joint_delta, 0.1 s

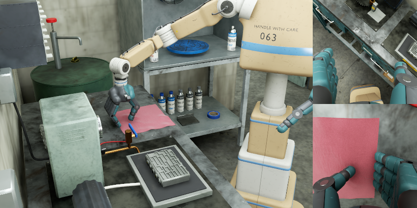R joints -4 61 75 63 -79 30, 341 -660 27, 1 0 -100, 72 -69 1, 49, tips 0 -39 180, 43 36 184, 14 36 184, -14 36 184, -43 36 184. L joints 27 10 114 20 -103 108, 594 177 248, 53 -21 -82, -6 -98 21, 156, tips 0 97 180, 43 -93 183, 14 -93 183, -14 -93 183, -43 -93 183. Torso joints 677. Camera 1656 127 837, -82 -38 -44, -41 91 -2

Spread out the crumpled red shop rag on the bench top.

R494497504496509504493t500503500i500496499m500496499r500496499l500496499 L501499500499499500500
